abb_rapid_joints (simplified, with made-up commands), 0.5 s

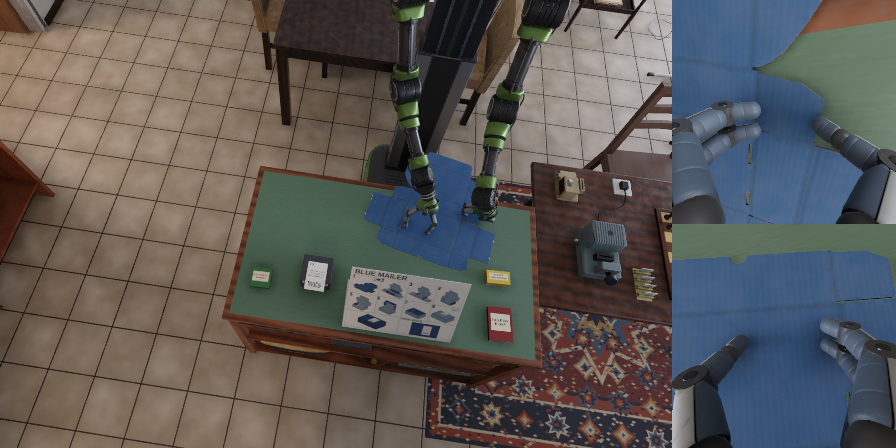R joints -27 14 48 38 -18 83, 578 0 22, 56 -17 -81, -20 -98 7, 76, tips 0 -46 146, 12 46 147, -12 47 147. L joints -2 15 53 -30 -78 -93, 476 233 21, -23 -18 -96, 15 97 -21, 48, tips 0 36 131, 12 -30 131, -12 -30 131. Torso joints 816. Base. Camera 1463 -293 1797, -43 -2 -90, -16 99 5
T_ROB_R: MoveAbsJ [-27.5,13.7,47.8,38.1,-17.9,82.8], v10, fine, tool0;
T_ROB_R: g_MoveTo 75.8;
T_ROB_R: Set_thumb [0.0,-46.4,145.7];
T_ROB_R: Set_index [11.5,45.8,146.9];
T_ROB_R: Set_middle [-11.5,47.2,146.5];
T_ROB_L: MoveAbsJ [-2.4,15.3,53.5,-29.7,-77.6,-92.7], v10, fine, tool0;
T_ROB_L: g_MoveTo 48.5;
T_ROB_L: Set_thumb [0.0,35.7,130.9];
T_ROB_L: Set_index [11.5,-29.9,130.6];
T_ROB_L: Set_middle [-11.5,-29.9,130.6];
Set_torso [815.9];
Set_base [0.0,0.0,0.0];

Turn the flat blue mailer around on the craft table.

T_ROB_R: MoveAbsJ [-27.2,15.3,43.0,44.9,-16.6,75.8], v60, fine, tool0;
T_ROB_R: g_MoveTo 80.5;
T_ROB_R: Set_thumb [0.0,-58.4,145.7];
T_ROB_R: Set_index [11.5,46.2,146.9];
T_ROB_R: Set_middle [-11.5,32.7,147.9];
T_ROB_L: MoveAbsJ [-1.7,13.9,60.1,-25.4,-82.3,-96.5], v60, fine, tool0;
T_ROB_L: g_MoveTo 30.7;
T_ROB_L: Set_thumb [0.0,18.8,125.8];
T_ROB_L: Set_index [11.5,-30.0,130.4];
T_ROB_L: Set_middle [-11.5,-30.0,130.4];
Set_torso [814.1];
